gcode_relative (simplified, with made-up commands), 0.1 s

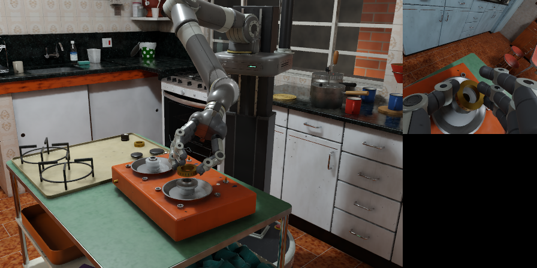R 838 185 166, 85 8 -52, 30 -89 35, 30, tips 0 -30 175, 30 25 177, 0 23 176, -30 35 179. Base. Camera 1651 640 545, -84 -44 -31, -47 88 1

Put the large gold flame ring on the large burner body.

G91 G1 X-0.1 Y0.2 Z-2.9 A0.0 B0.0 C0.0 S15.4
